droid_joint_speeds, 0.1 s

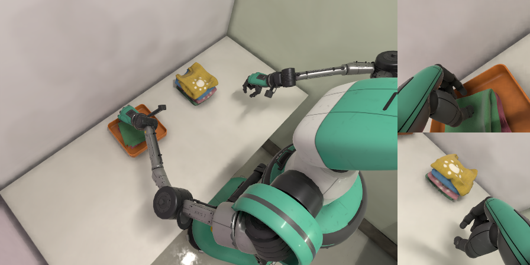R joints 63 95 -83 136 37 -44 59, 395 -301 135, 5 0 -100, 100 8 5, 8, tips 15 31 124, 16 64 125, 6 43 74, -10 40 66, -22 39 60. L joints 54 22 -56 60 15 -43 48, 698 159 42, 24 1 -97, -97 -2 -24, 11, tips 15 -28 124, 15 -66 125, 7 -43 74, -10 -40 66, -22 -40 57. Torso joints 277. Base. Camera 158 403 992, 26 -39 -88, -72 -69 10

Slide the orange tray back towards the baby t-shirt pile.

[0.00, 0.00, 0.00, 0.00, 0.00, 0.00, 0.00, 0.90, 0.000, 0.000, 0.000, 0.000, 0.000, 0.000, 0.000, 0.000, 0.000, 0.000, 0.000, 0.000, 0.000, 0.000, 0.000, 0.00, 0.00, 0.00, 0.00, 0.00, 0.00, 0.00, 0.90, 0.000, 0.000, 0.000, 0.000, 0.000, 0.000, 0.000, 0.000, 0.000, 0.000, 0.000, 0.000, 0.000, 0.000, 0.000, 0.000, 0.000, 0.000, 0.00]
